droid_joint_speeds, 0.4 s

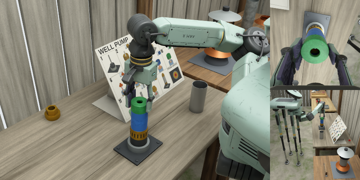R joints 61 113 -61 121 -55 101 -39, 561 48 190, 0 0 -100, -95 -31 0, 53. Torso joints 572. Base. Camera 4 546 740, 63 -54 -56, -64 -77 2

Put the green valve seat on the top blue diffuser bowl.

[0.00, 0.00, 0.00, 0.00, 0.00, 0.00, 0.00, 0.43, 0.000, 0.000, 0.000, 0.000]
